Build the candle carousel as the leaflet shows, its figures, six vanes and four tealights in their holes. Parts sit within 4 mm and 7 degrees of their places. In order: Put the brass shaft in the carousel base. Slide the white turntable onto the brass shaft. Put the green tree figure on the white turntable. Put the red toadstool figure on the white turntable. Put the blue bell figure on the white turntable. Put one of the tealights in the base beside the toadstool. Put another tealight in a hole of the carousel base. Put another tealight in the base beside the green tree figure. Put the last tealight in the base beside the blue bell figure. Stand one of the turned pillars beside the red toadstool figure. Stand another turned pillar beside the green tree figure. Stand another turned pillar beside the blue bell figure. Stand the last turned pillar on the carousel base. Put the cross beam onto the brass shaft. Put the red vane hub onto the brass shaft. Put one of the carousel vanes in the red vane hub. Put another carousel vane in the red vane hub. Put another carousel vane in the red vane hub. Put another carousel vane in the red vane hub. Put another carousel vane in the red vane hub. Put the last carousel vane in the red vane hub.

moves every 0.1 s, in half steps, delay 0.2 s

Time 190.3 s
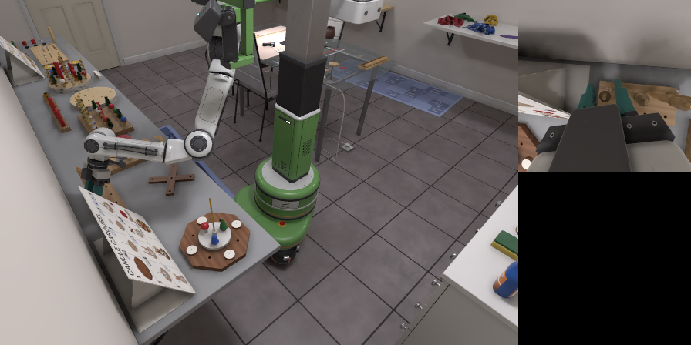C541 R347712442471587460418500558031e444666465

hold
hold
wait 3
R496500500
R496496500
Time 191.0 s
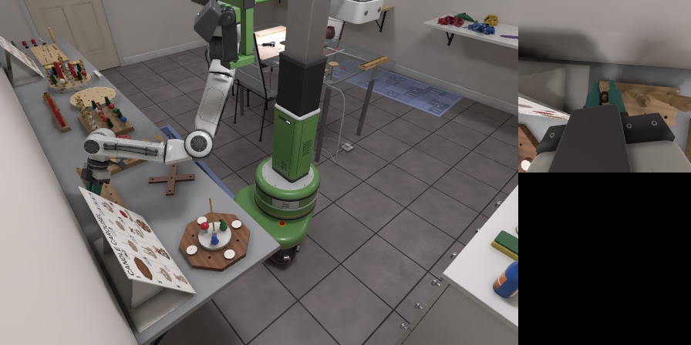C541 R347712442471587459418500558018e444666465

R496488500
R500482500e521490486
R509472505
R519462510
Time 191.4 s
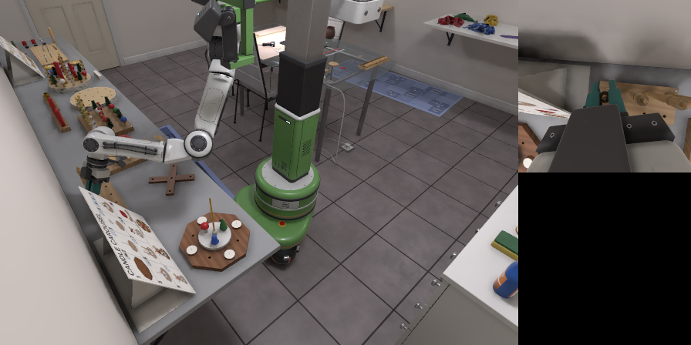C541 R347710442471587459418500558018e444665465

R536452517
R554444523
R577442525e583498484
R590442520
